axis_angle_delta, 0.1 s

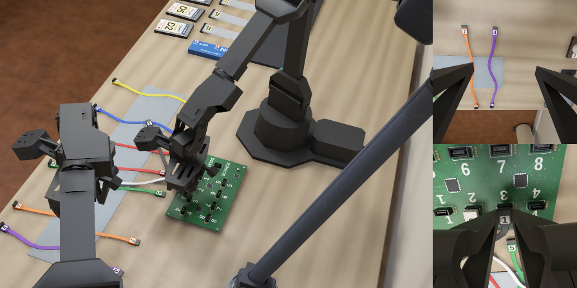R 198 -193 31, 1 0 -100, 1 100 0, 13. L 288 43 191, -2 4 -100, 2 100 4, 66. Camera -62 579 966, 19 -69 -70, -94 -32 7

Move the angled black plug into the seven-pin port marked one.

right position: 0.0 0.0 1.1; rotation: 0.89 -0.46 -0.02 0.7; gripper: 0.3
left position: 0.0 0.0 0.0
